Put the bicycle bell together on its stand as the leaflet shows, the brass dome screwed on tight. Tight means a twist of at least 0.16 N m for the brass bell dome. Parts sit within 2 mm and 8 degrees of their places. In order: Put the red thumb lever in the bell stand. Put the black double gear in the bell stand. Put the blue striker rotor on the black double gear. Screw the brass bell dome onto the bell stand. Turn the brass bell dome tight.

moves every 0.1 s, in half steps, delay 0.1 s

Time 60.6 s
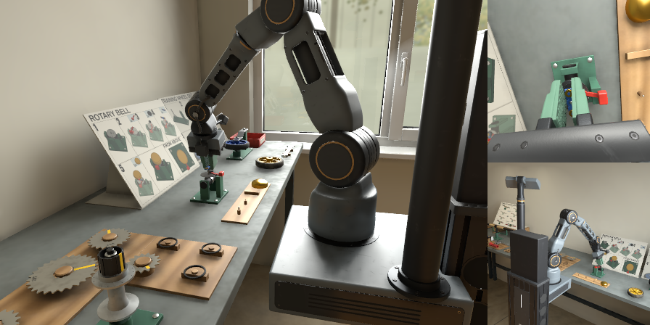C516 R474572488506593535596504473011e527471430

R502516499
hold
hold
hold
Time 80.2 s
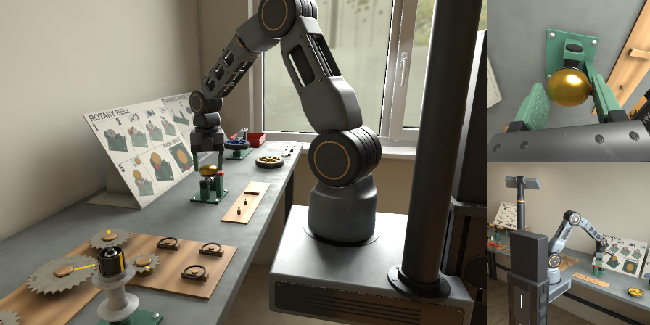C516 R473573484500600500598500518058e526473436

R502502499500422500500
R504500498501456502500
R504500498501482502500
R502502499500498500500
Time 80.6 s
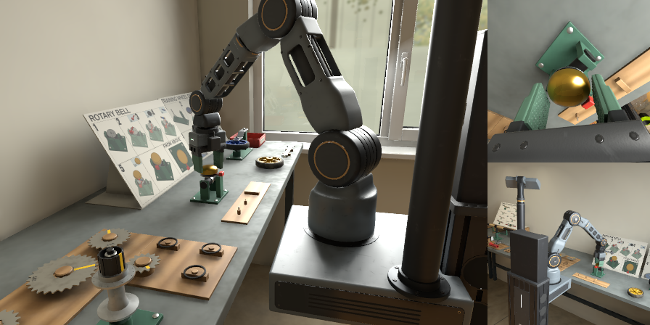C516 R473573484500600500580500560058e526473436

R503502501500500500490
hold
hold
hold
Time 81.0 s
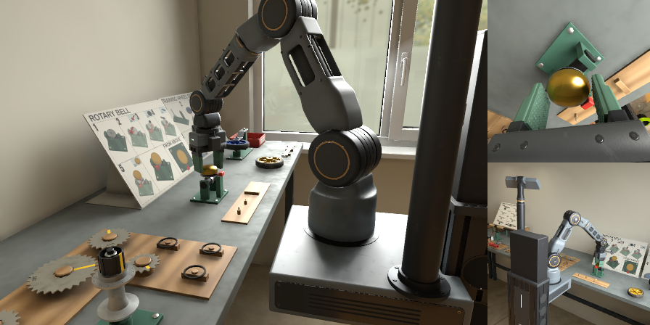C516 R473574484500600500579500561056e526473436

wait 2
R503502501500502500494
hold
R503502501500500500500
hold
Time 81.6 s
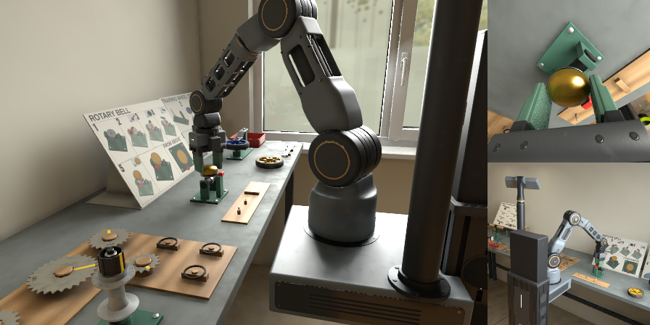C516 R473574484500600500580500560053e526473436

hold
R503502501500530500500
R503502501500562500500
R503502501500590500500
R503502501500608500500
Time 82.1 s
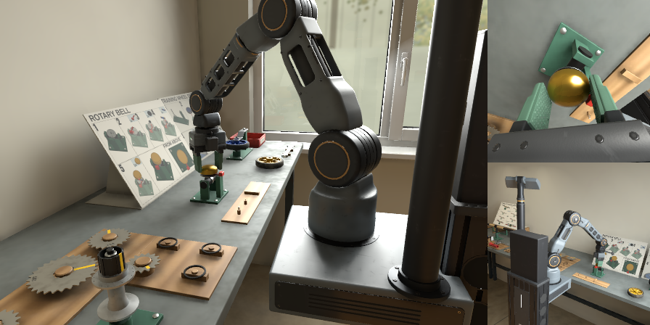C516 R473574484500600500593500536053e526473436

R503502501498616501500
R503502501498618501500
R504502500500616500500
R504502498500616500500
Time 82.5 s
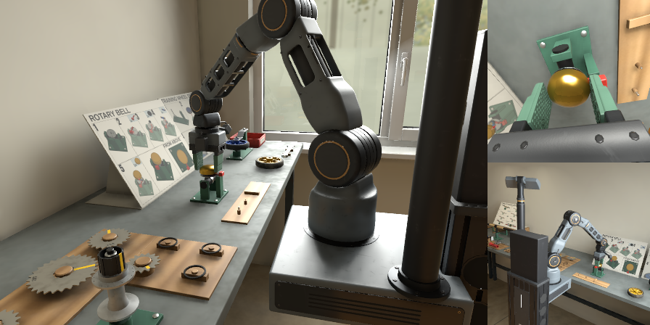C516 R473574484500600500585500447052e526473436

R502502499500616500500
R502502499498616501500
R502502499498614501500
R502502499498616501500
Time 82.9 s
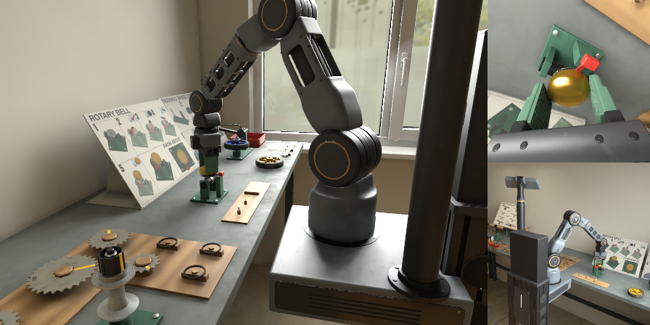C516 R473574484500600500528500404052e526473436

R502502499498616501500
R502502499498616501500
R502502499498618501500
R502502499498616501500
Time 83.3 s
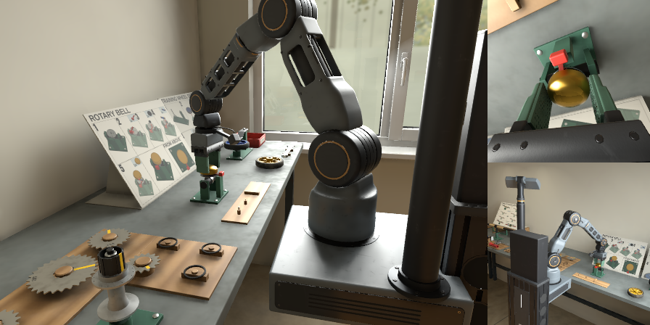C516 R473574484500600500447500415052e526473436

R502502499498616501500
R502502499498616501500
R502502499498614501500
R502502499499616503500
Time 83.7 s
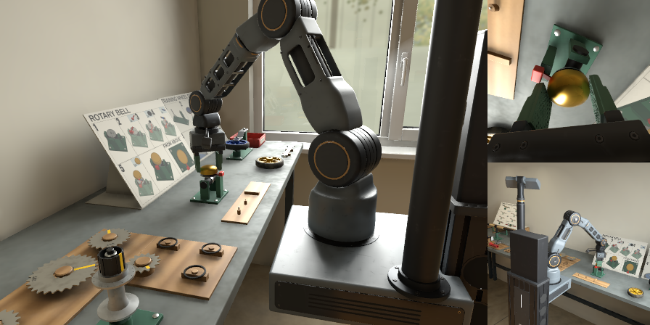C516 R473574484501600500402501482052e526473436

R502502499499616503500
R502502499499616503500
R503500501499616503500
R503500501501614502500
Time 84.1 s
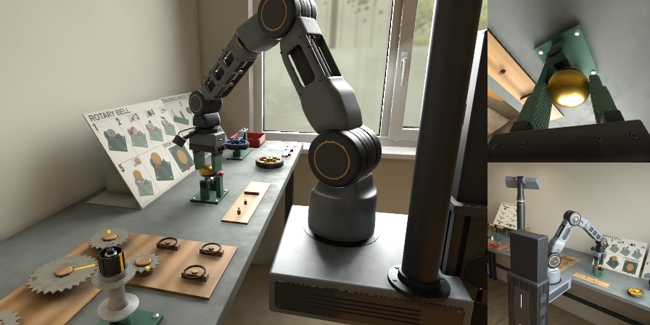C516 R473574484500600500421500561052e526474436

R504500498500616500500
R504500500500616500500
R504500500499616503500
R504500500499614503500
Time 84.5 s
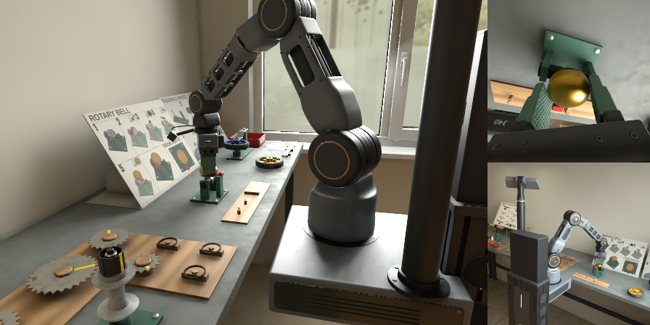C516 R473574484500600500491500600052e526473436

R504500500500600500500
R504500500499580498510
R504500498500546500506
R504500498500518500500
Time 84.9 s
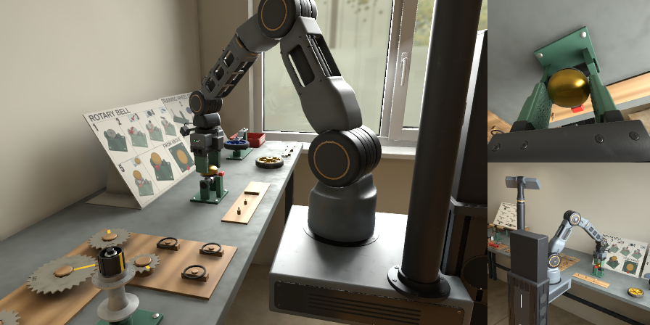C516 R473574484500600500556500583057e526473436

hold
hold
R502502499
hold
hold
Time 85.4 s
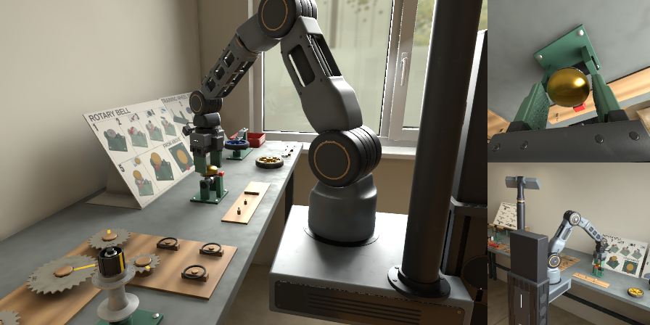C516 R473574484500600500557500582058e526473436

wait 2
R502500499500470500500
R502500499500436500500
R504500498500410500500
R504500498500394500500
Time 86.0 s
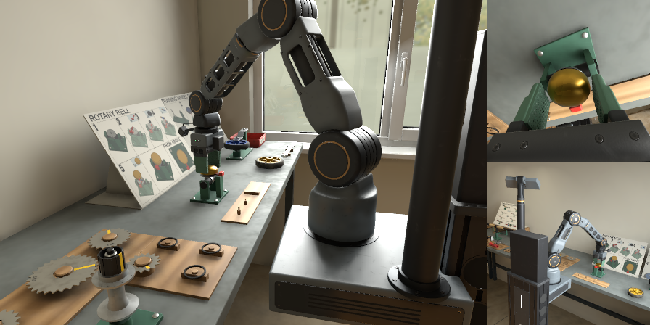C516 R473574484500600500538500593058e526473436

R503500501500386500500
R503502501502384499500
R502502499502384499500
R504500498500386500500
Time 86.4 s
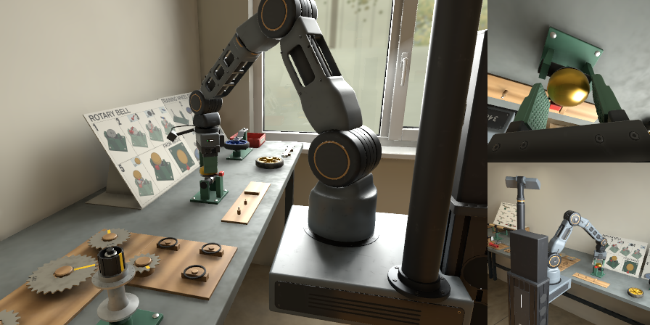C516 R473574484500600500461500592058e526473436

R502500499500386500500
R502502499500386500500
R502502499500382500500
R504500498500384500500
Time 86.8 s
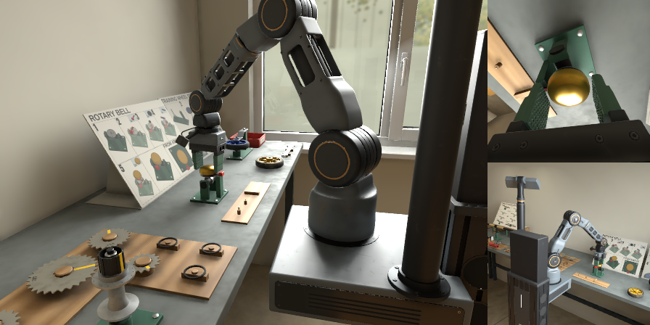C516 R473573484500600500406500533058e526473436

R504500500503384501500
R502502499503384501500
R502502499502384499500
R502502499500384500500
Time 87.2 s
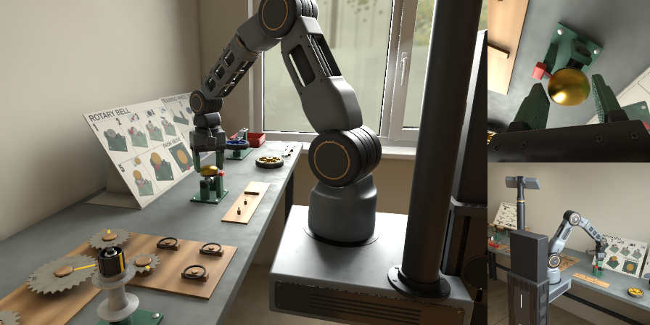C516 R473573484500600500412500452058e526473436

R504500498500384500500
R504500500502384499500
R503500501502384499500
R502502499502384499500
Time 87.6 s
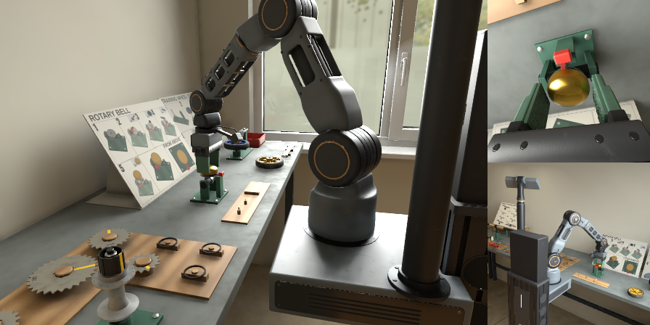C516 R473573484500600500477500403058e526473436

R502502499500384500500
R504500498500386500500
R502500499502386499500
R502502499503384501500
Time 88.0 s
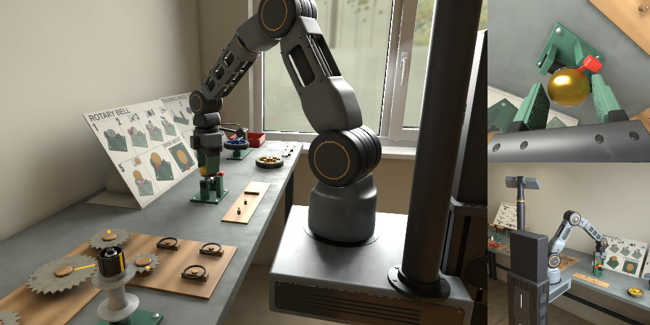C516 R473573484500600500556500417058e526473436

R502502499500384500500
R504500500500384500500
R504500498502384499500
R502502499503386501500
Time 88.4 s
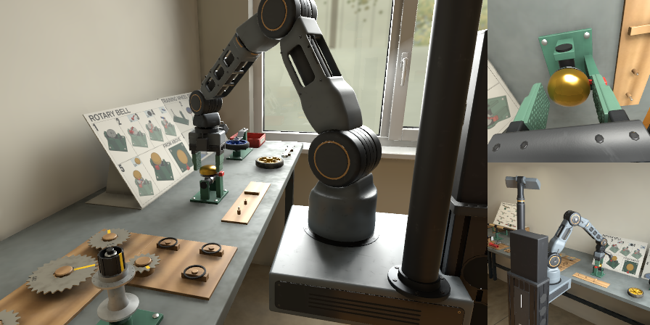C516 R473573484500600500600500496058e526473436

R502502499500400500500
R503502501500420500500
R502502499500454500500
R504502498
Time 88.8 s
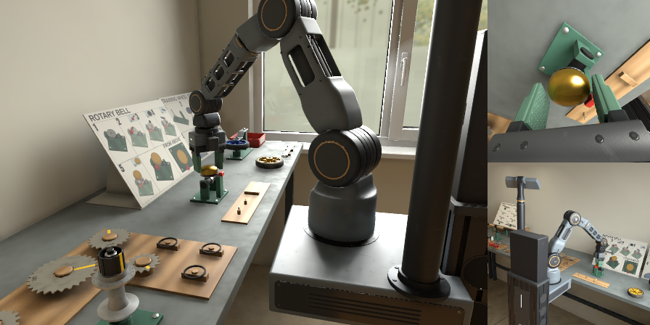C516 R473574484500600500584500554058e526473436

R504500498500498500500
R502500499501500502490
hold
R502502499500500500500
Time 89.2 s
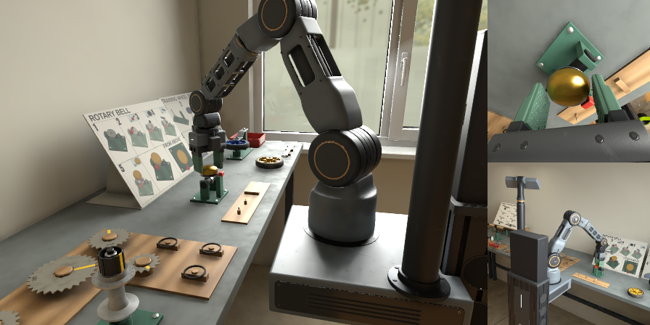C516 R473574484500600500580500560058e526473436

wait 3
R502502499500500500494
hold
hold
R502502499500530500500
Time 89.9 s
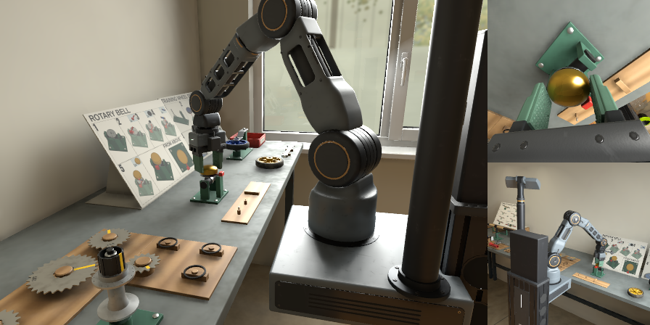C516 R473574484500600500580500560053e526473436

R502502499500562500500
R502502499500590500500
R502502499498606501500
R502502499498614501500
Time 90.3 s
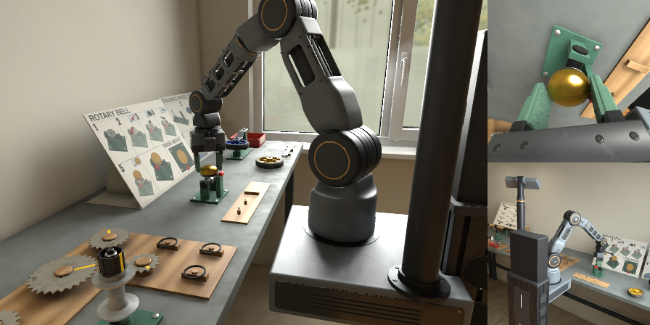C516 R473574484500600500599500517053e526473436

R502502499498616501500
R502502499500616500500
R502502499500616500500
R502502499499616503500
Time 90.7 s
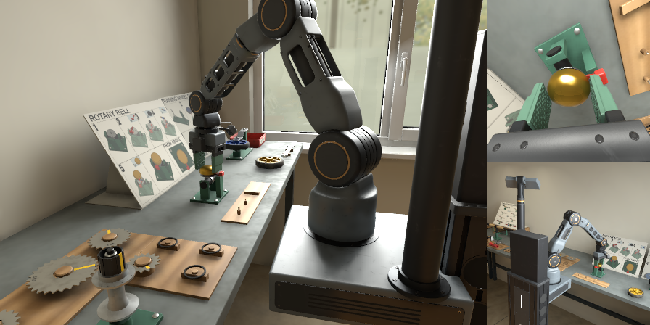C516 R473574484501600500578500438053e526474436

R502502499499614503500
R504502498498614501500
R504502498500616500500
R504502498498616501500
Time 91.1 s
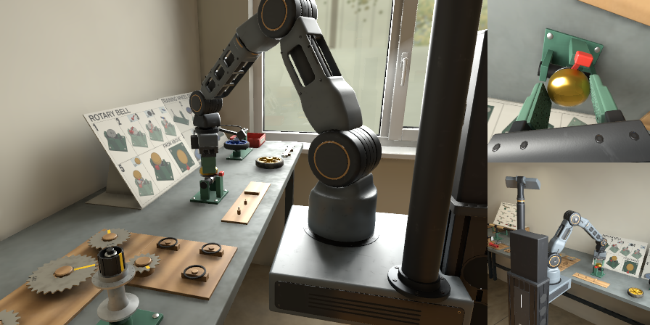C516 R473574484500600500508500400053e526473436

R502502499498616501500
R502500499498616501500
R504502498498616501500
R504500498498618501500
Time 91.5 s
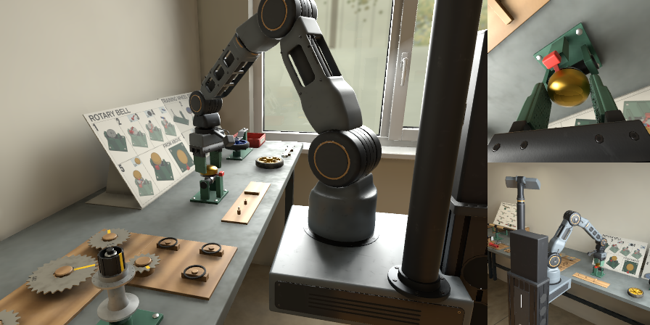C516 R473574484500600501424501435053e526473436

R504500498496618502500
R504500498497616503500
R504500498499616503500
R502500499499616503500
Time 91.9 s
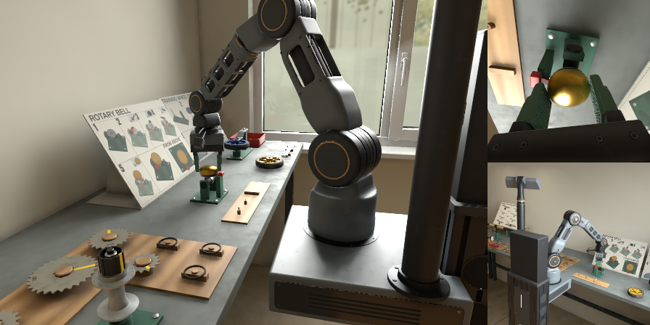C516 R473574484501600500400501502053e526473436

R504500498499616503500
R504500498499616503500
R502500499499616503500
R502500499500616500500
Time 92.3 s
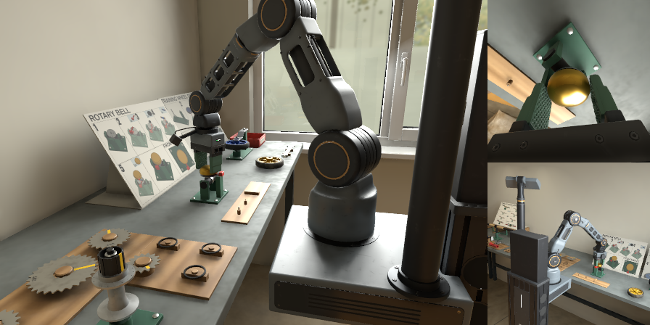C516 R473574484500600500443500582053e526474436

R502500499500614500500
R502500499500616500500
R502500499499614503500
R502500499499600503500
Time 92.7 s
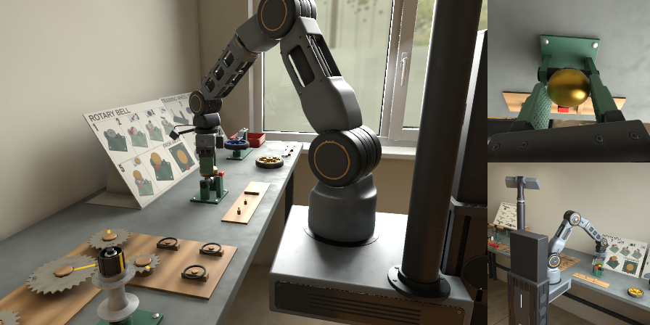C516 R473574484500600500521500598053e526474436

R502500499498580501510
R502500499500546500505
R504500498500518500500
hold
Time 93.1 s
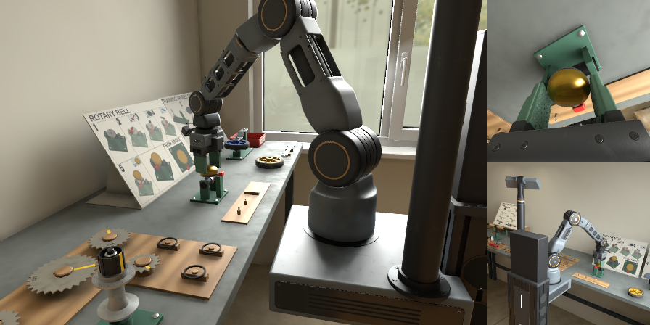C516 R473574484500600501556499583053e526473436

hold
R502502499
hold
hold
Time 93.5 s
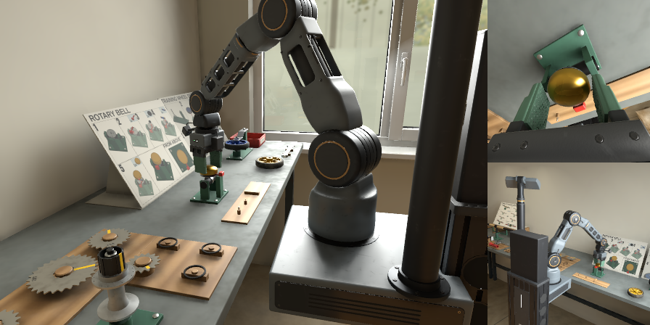C516 R473574484500600500556500583058e526473436

hold
R502500499500470500500
R502500499500438500500
R504500498500410500500
R504500500500394500500
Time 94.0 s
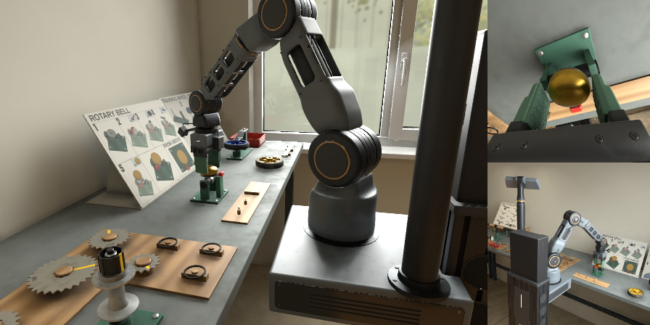C516 R473574484500600500538500593058e526473436

R504500500500386500500
R502500499502384499500
R502502499502384499500
R502502499500384500500
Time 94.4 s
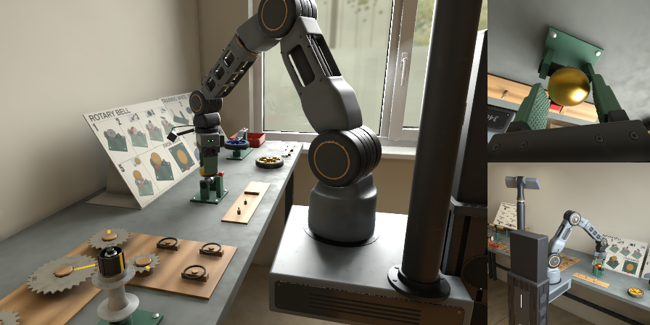C516 R473573484500600500451500587058e526473436

R503502501500384500500
R502500499500384500500
R504500498500384500500
R504500498501384502500
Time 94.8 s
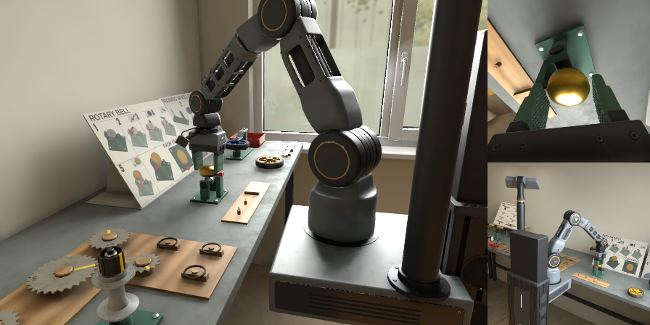C516 R473574484500600500403500523058e526473436

R503502501503384501500
R502502499502384499500
R502502499502382499500
R502500499500384500500
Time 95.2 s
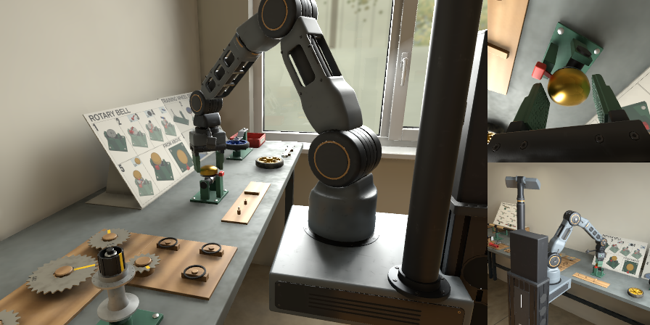C516 R473574484500600500418500443058e526473436

R504500498500386500500
R502502499502386499500
R504502498502384499500
R502500499502384499500
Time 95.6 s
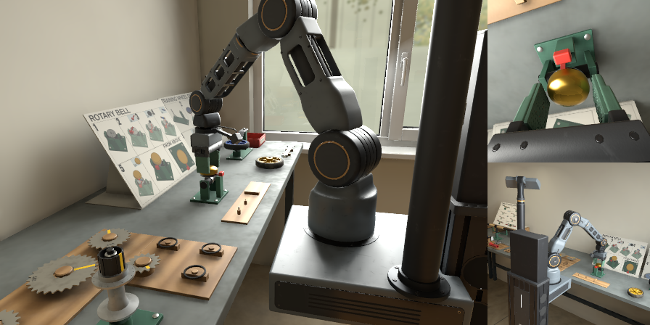C516 R473574484500600500476500403058e526473436

R503500501500384500500
R503500501500384500500
R504502498502384499500
R504500498503384501500
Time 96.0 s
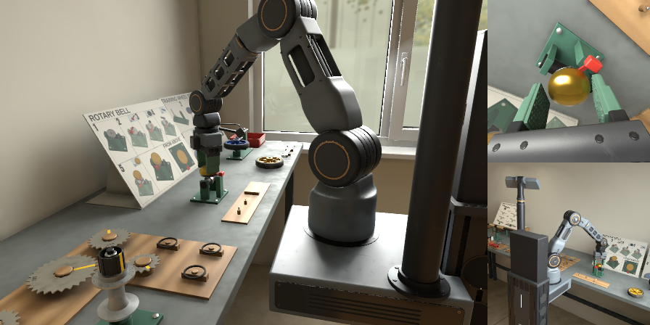C516 R473574484500600500556500417058e526473436

R502500499500386500500
R503502501500384500500
R502502499502384499500
R504502498503388501500
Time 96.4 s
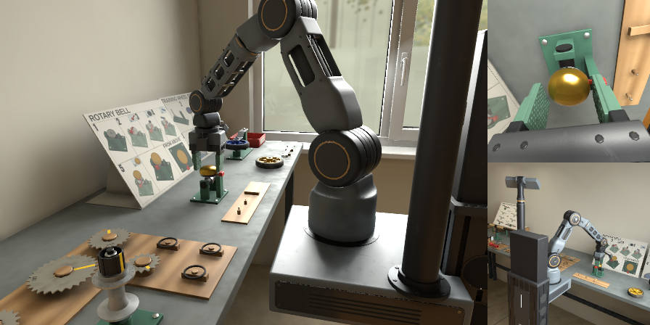C516 R473574484500600500599500486058e526473436

R504502498500400500500
R502502499500420500500
R502502499500454500500
hold
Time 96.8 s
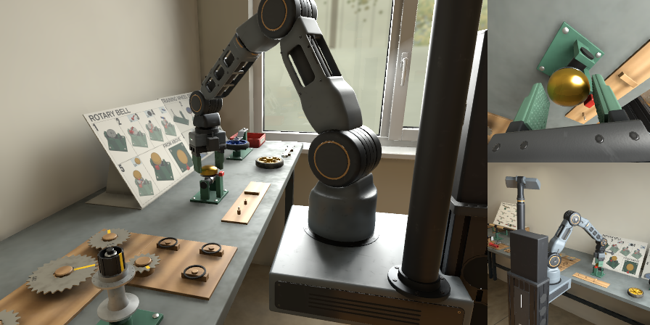C516 R473574484500600500584500554058e526473436

hold
R503500501500500500489
hold
hold
hold
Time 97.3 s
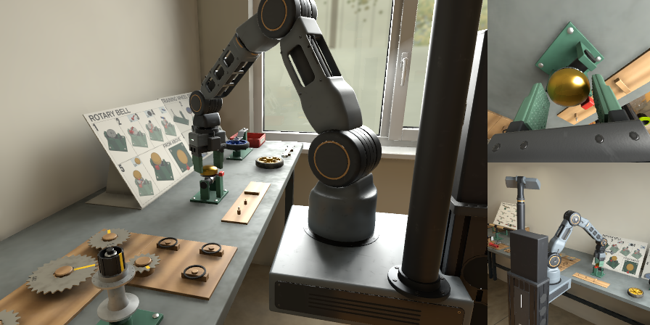C516 R473574484500600500579500561058e526473436

hold
hold
hold
hold
R502502499500530500500
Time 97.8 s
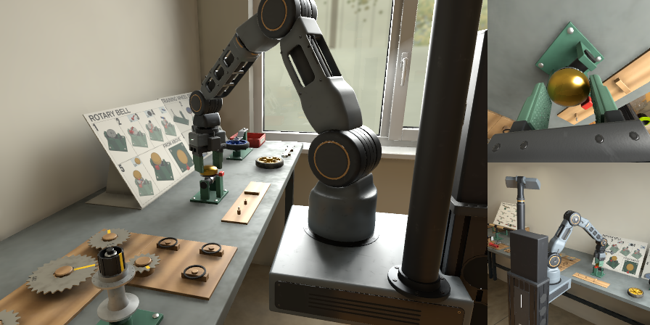C516 R473574484500600500579500561053e526473436

R502502499500562500500
R502502499500590500500
R502502499500606500500
R502502499500614500500
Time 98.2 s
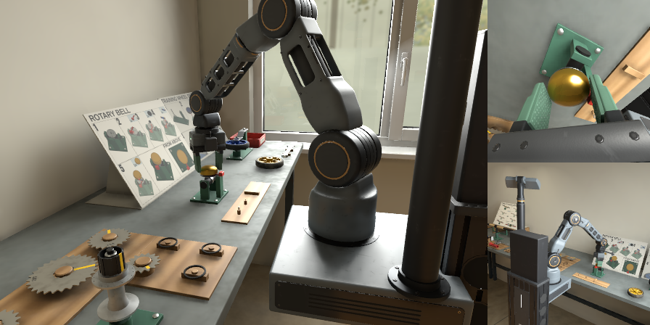C516 R473574484500600500599500517053e526473436

R502502499498616501500
R502502499498616501500
R502502499498616501500
R502502499500616500500
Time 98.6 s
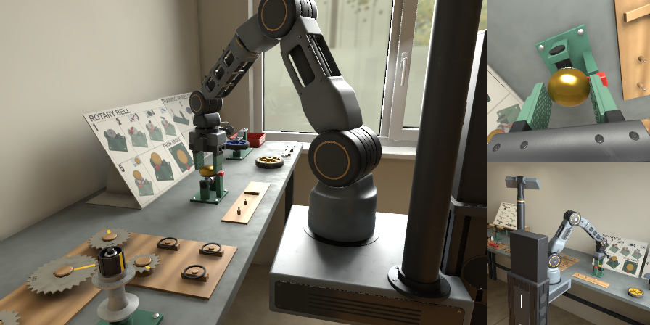C516 R473574484500600500585500447053e526473436

R502502499498614501500
R502502499498616501500
R502502499498616501500
R502502499498618501500
